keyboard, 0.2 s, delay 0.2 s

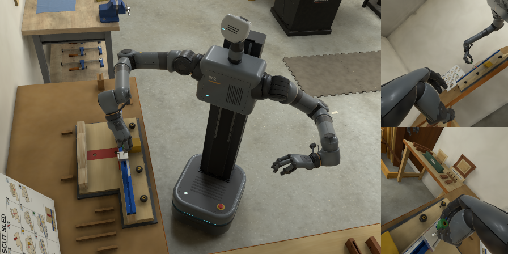R -185 1272 1077, 1 100 -3, 54 -3 -84, 20, tips 17 29 123, 25 67 124, 6 65 124, -14 43 56. L 480 1248 967, -65 74 -15, 72 67 17, 49, tips 17 -14 123, 27 -79 124, 6 -79 124, -13 -40 67. Base. Camera 1454, 6 72 69, 100 -8 0

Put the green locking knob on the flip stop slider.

R> a4 f10 x15
